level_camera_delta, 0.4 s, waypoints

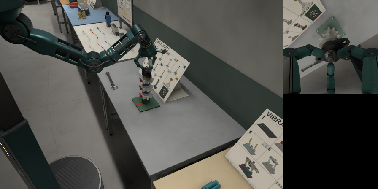R 35 584 981, 0 100 0, -68 0 -73, 38, tips 0 -28 136, 23 13 136, -24 14 136. Base. Camera 839, 1 62 79, 100 -1 0

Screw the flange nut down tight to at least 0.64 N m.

R499498500500500500499t500501500i501500500m501500500 B500500500
